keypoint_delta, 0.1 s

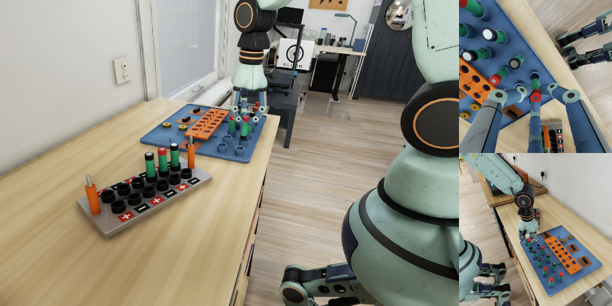R 61 264 665, 1 100 0, 12 0 -99, 13, tips 0 -14 147, 13 8 147, -12 7 147. Base. Camera 353, 3 49 87, 100 -6 0

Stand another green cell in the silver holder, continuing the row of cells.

R473469474501500487498500513t500513493i484491490m516490490 B500500500
